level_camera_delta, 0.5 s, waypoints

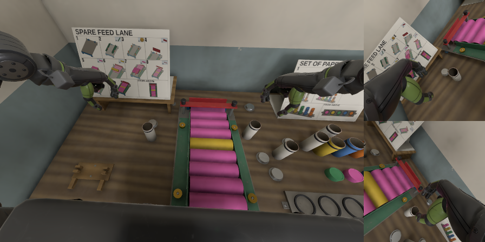R 290 320 285, 0 100 -1, -37 1 93, 48, tips 15 15 124, 24 78 125, 7 78 125, -10 41 66, -21 39 59. L -250 325 312, 0 100 -1, -47 -1 -88, 48, tips 15 -15 124, 24 -78 125, 6 -78 126, -10 -40 66, -21 -39 60. Base. Head 3 55. Camera 613, 0 82 57, 100 0 0

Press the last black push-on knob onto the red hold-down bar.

done
